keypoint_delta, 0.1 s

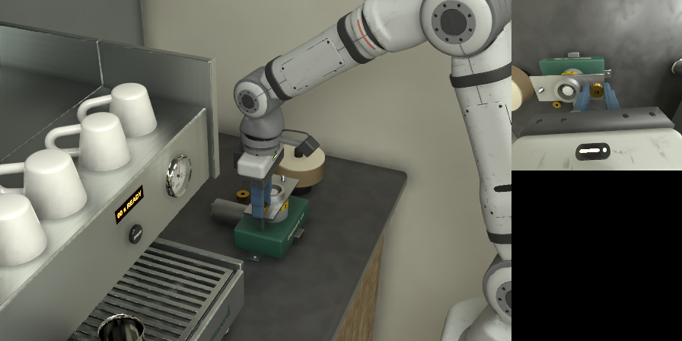R 6 766 1076, 0 100 0, -35 0 -94, 25. Base. Camera 864, 0 54 84, 100 0 0

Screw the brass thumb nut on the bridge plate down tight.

R501500500496500490504500509 B500500500
